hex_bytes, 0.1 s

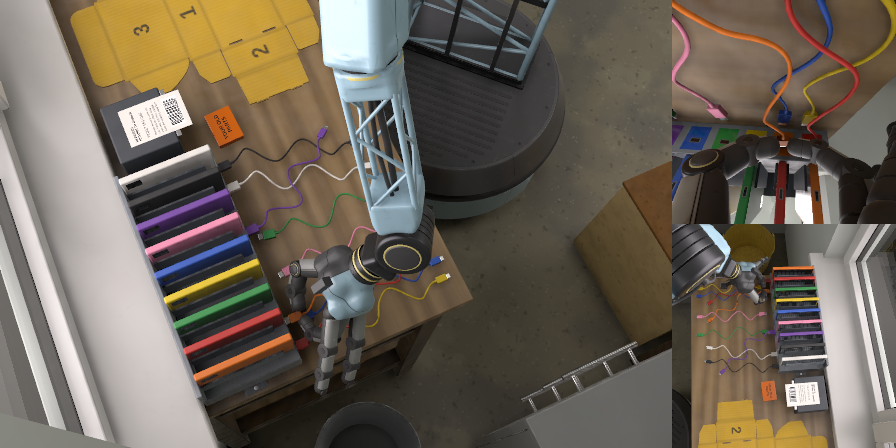R -56 1277 293, -58 78 -24, 41 2 -91, 8, tips 0 -17 158, 30 126 155, 0 14 161, -30 126 156. Camera 2052, 0 94 34, 100 0 0

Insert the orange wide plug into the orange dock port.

7F67FB80C7FF8007FFFFF800800800800800800800800800800800800
